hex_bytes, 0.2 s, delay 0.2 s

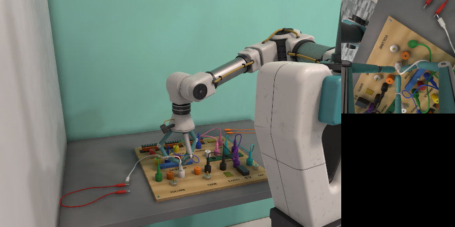R 34 473 829, 1 100 -1, -30 1 95, 16, tips 0 -15 168, 12 7 168, -12 7 167. Base. Camera 516, 0 31 95, 100 1 0

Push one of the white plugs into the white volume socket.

80380080C800800800FBD80083E80082281B8058257F2800800800800
